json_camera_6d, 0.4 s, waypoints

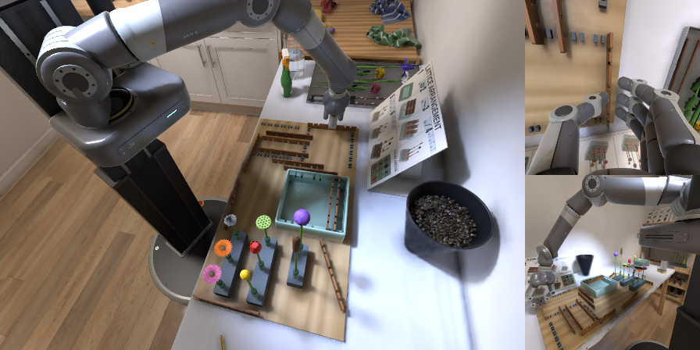R 293 -230 1084, 16 36 92, 20 -92 33, 12, tips 0 -18 176, 30 17 178, 0 17 178, -30 16 178. Base. Camera 835, -10 -59 -80
{"arm": {"position": [0.293, -0.230, 1.084], "rotation": [-0.968, -0.129, 0.215, 0.196, -0.923, 0.330], "gripper": 0.012, "thumb": [0.000, -0.018, 0.176], "index": [0.030, 0.017, 0.178], "middle": [0.000, 0.017, 0.178], "ring": [-0.030, 0.016, 0.178]}, "base": [0.000, 0.000, 0.000]}

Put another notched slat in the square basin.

{"arm": {"position": [0.293, -0.213, 1.101], "rotation": [-0.969, -0.132, 0.210, 0.196, -0.925, 0.324], "gripper": 0.012, "thumb": [0.000, -0.018, 0.176], "index": [0.030, 0.017, 0.178], "middle": [0.000, 0.017, 0.178], "ring": [-0.030, 0.016, 0.178]}, "base": [0.000, 0.000, 0.000]}
